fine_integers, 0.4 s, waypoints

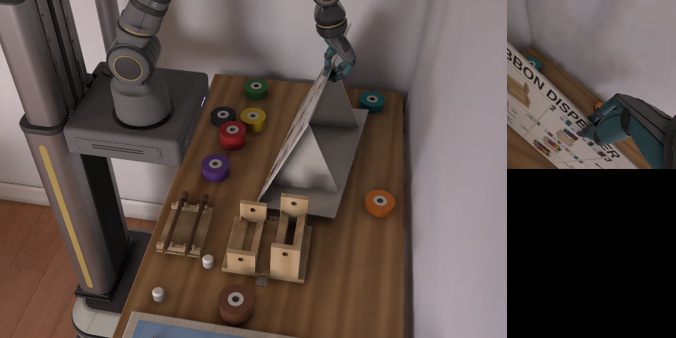R 491 72 256, -39 7 -92, 90 -16 -39, 0, tips 13 34 104, 18 43 106, 4 44 105. Base. Camera 522 -1029 1024, -13 70 -70, 98 18 0
49093,7178,25586,-21547,-17977,3666,0,1267,3436,10393,1759,4296,10566,421,4390,10470,0,0,0

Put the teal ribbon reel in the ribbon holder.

51904,6732,23600,-20818,-17283,4558,0,1898,7275,7783,1497,1420,8772,418,2996,9657,8,17,-1
